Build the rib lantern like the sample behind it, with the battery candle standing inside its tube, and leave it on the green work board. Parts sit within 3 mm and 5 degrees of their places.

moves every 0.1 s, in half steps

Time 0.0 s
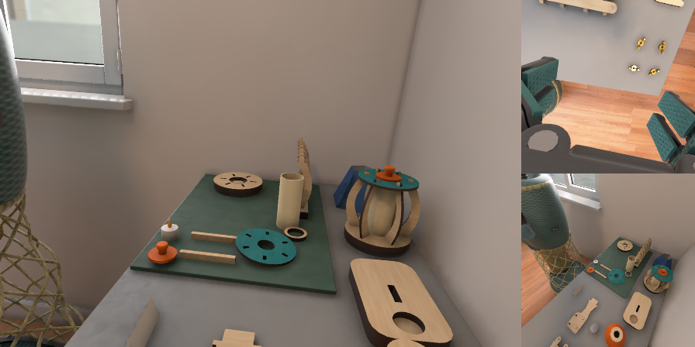C519 R453539234501600500480500402112e381402289

hold
R499500516
R499504540
R498506569
R498508596500500500489
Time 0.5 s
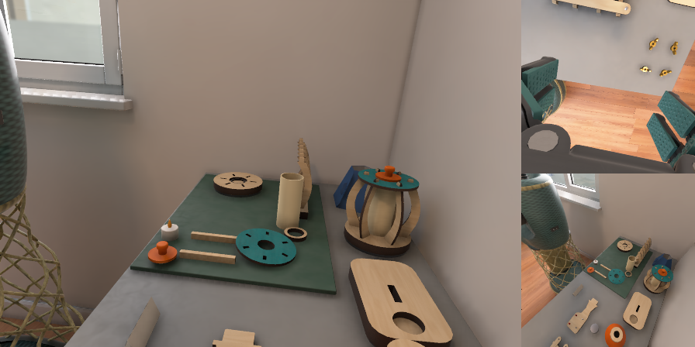C519 R453540245501600500479500402109e382400293

R497510615
R498512623500500500487
R497514628
R497514628501500501487
R498514629
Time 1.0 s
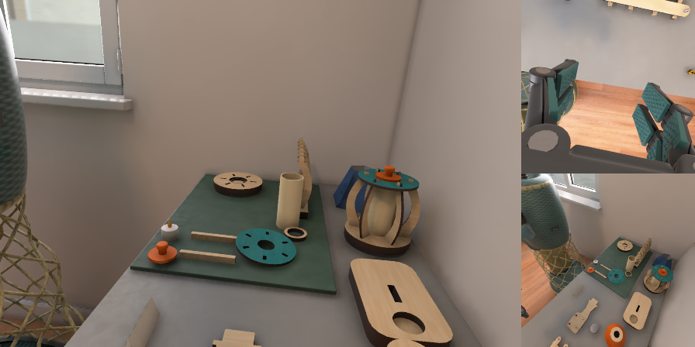C519 R452544278500600499479499402078e386393311

R499512627500500500487
R498512626
R495514629503500500490
R498514629
R498514626503500500497
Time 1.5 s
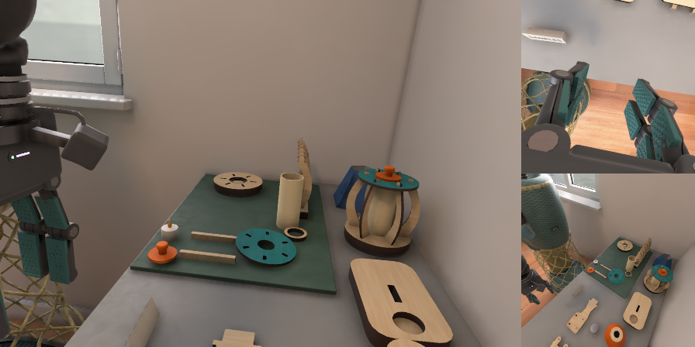C519 R451548312500600499479499402054e390389332

R498514629
R498512629
R499514627
R498514626
R498514626
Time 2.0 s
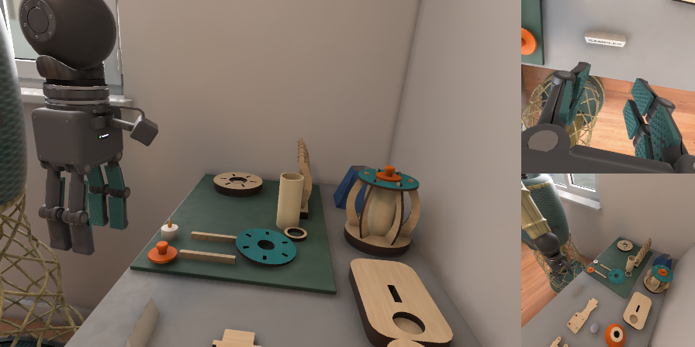C519 R450552347500600499479499402054e393389354

R499512622
R500510606
R501508585
R502504551
R502500521
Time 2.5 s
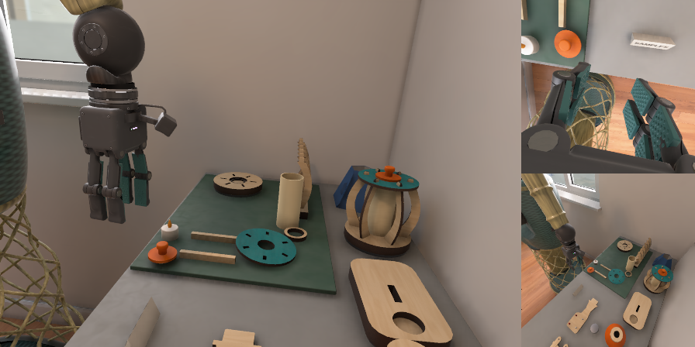C519 R450555368500600499479499402054e394391371

hold
hold
hold
hold
hold
hold
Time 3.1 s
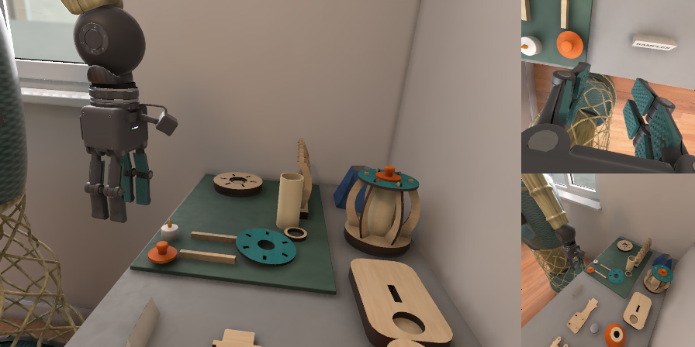C519 R450555368500600500479500402054e394391370

R503500500
hold
hold
hold
R499498501 B500500502
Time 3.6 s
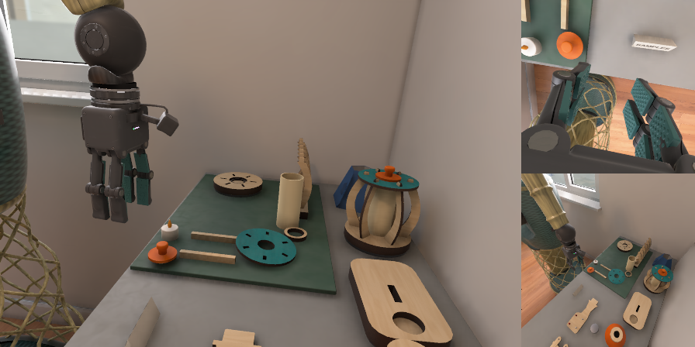C519 R450555368500600500479500402054e394391370

B500500511
B500500527
B500500545
R502500504499498501500 B500500558
R502500504 B500500564
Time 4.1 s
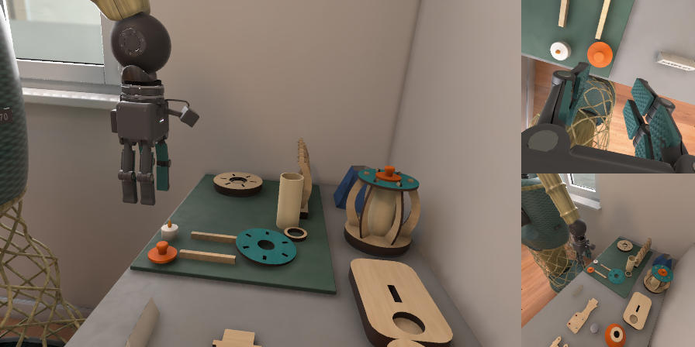C519 R455555387500600500494500400054e399391378

B500500563
B500500556
B500500544
B500500527
R500500497
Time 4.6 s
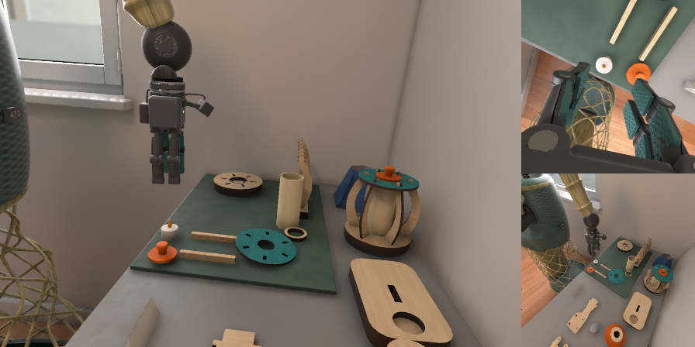C519 R457555408500600500511500401054e403391392

R498500496
hold
hold
hold
R500518503
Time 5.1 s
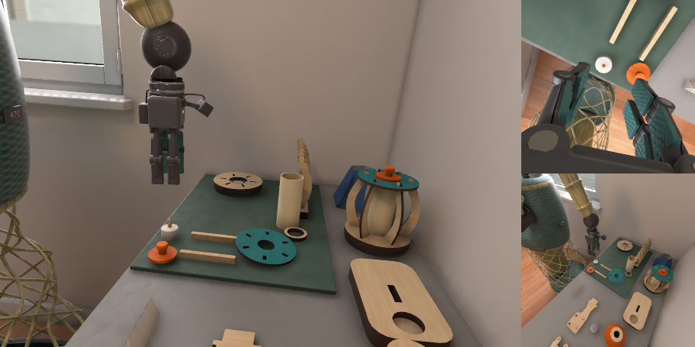C519 R457555407500600500510500401054e403391392

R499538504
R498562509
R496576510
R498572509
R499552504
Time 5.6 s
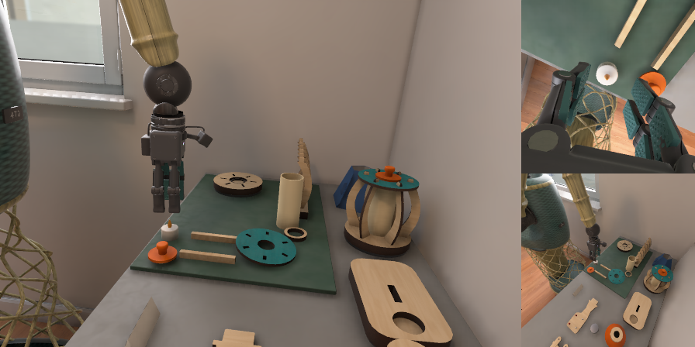C519 R457572409499600500511500401054e417400397

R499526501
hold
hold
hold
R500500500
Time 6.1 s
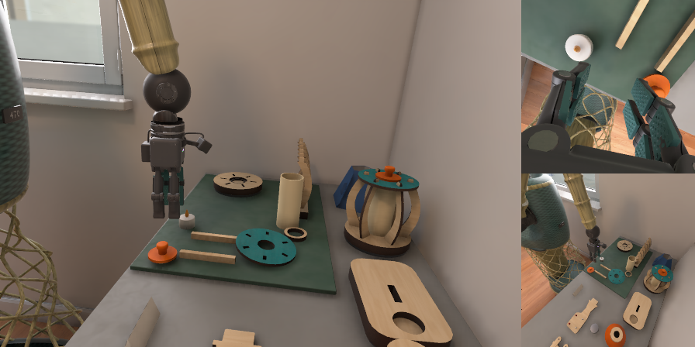C519 R457574410500600500510500401054e420403398

hold
hold
R506500514500494500500e507502493
R514502529500486500500e511506494
R522504544500476500500e514510502
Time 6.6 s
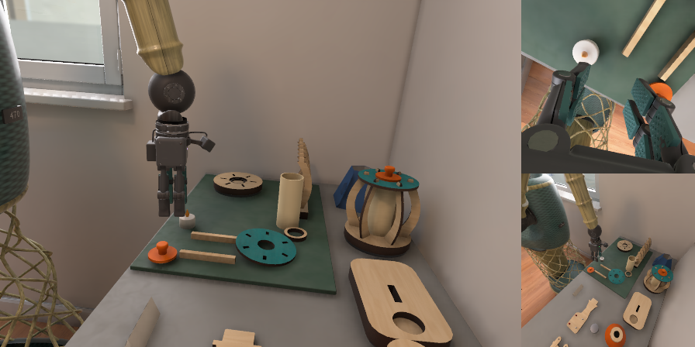C519 R459574414500600500518500402054e421403397

R525504553500468500500e519512504
R523502549501472499500e516512504
R519502539501480499500e509510505
R509500519500490500500e504506504
R502500507500496500500
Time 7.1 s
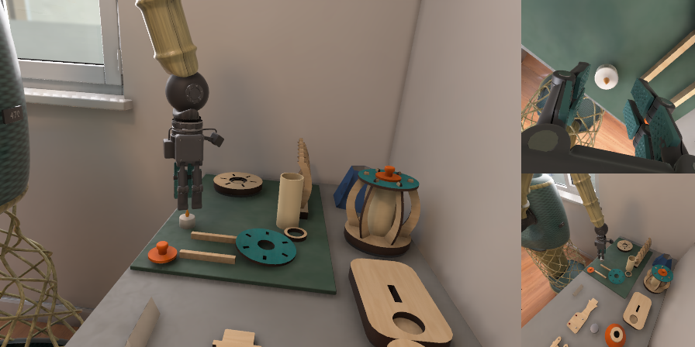C519 R463575423500600500536500407054e424406399

hold
hold
hold
hold
R499512501e514508497
R499526501e527518498
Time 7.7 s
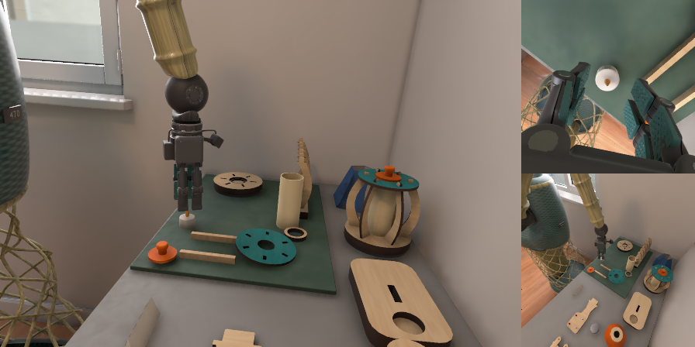C519 R463576423500600500536500407054e426407399

R499538501
R499542501
R499538501
R500530500
R501518499
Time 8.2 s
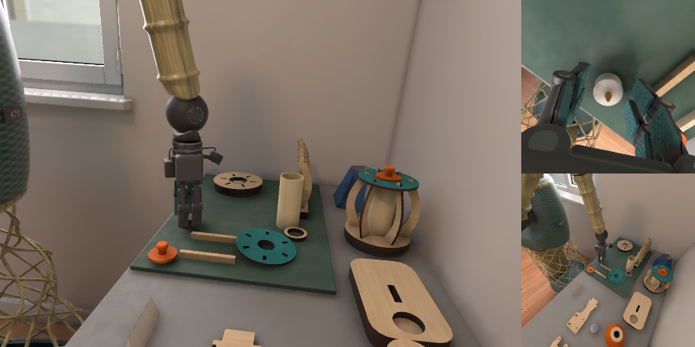C519 R463586424500600500536500407054e433414402

R499510499
hold
hold
R500500500500500500479
hold
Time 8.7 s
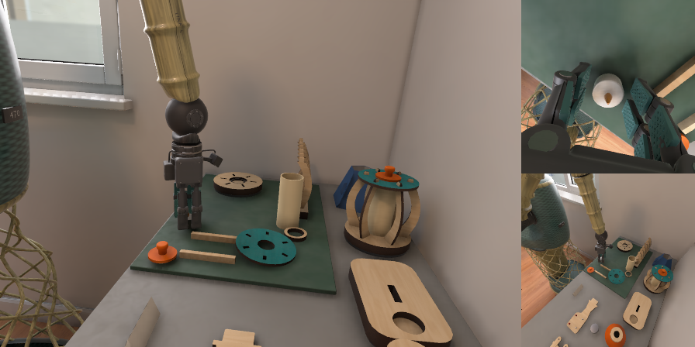C519 R463587424500600500536500407044e433415403

hold
hold
R500500500500500500497
hold
R500498500500500500496
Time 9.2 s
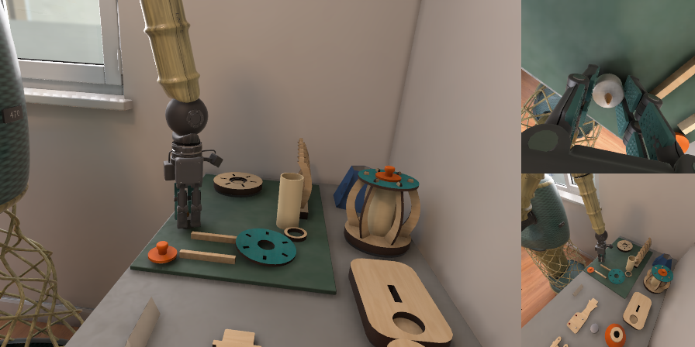C519 R463587424500600500536500407033e433415403

R500498500500500500509
hold
hold
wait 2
R500492500
R500482500
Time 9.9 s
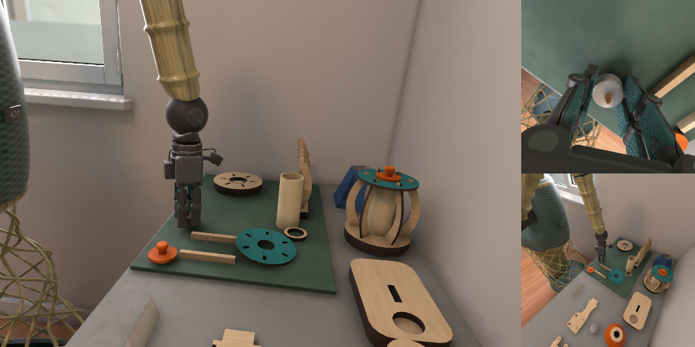C519 R463586424500600500536500407033e433414402

R500468500
R500458503
R505466518500502500500
R513480536500506500500e493496502
R527488563500512500500e507508504
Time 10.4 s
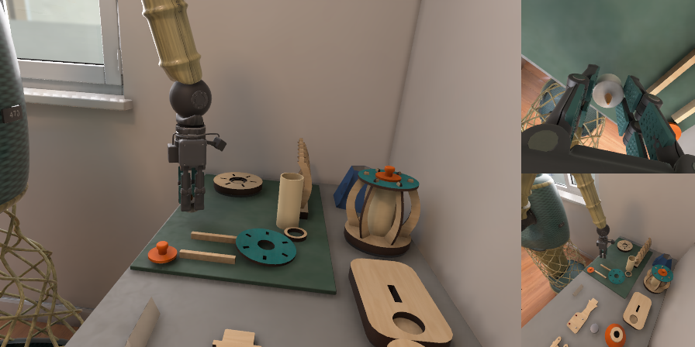C519 R464578427500600500534500406033e428409401

R534492584500516500500e519518506
R539494596500520500500e523526513
R541496603500522500500e529534513
R542496607501526499500e534538513
R542498607501528499500e532540521
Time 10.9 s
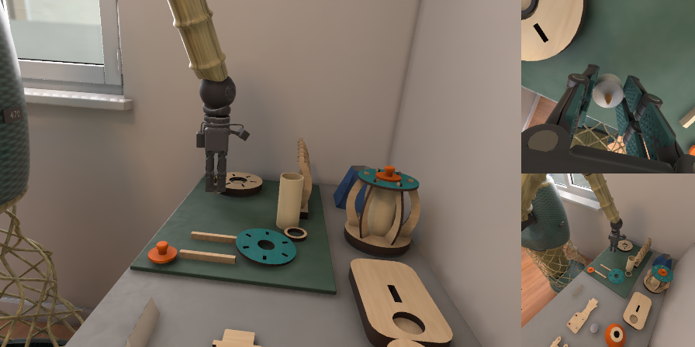C519 R476577456500600499512499401033e435417404

R542498604503526500500e532546524
R541500606503526500500e539554517
R539504602501522499500e547560508
R537506589501516499500e548562504
R528508567501512499500e541554500
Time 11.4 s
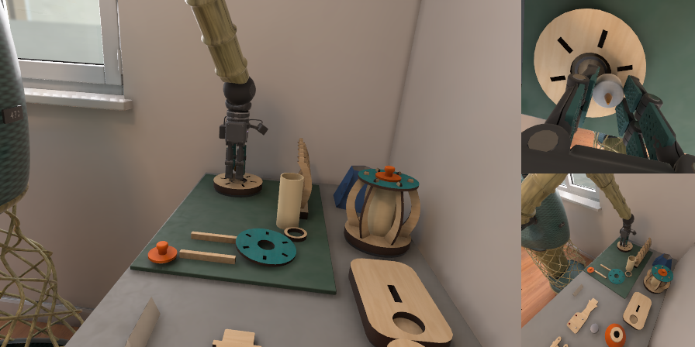C519 R486577482500600500492500400033e446432408

R517508543501508499500e532542497
R507506522e518522498
R502502507
hold
hold
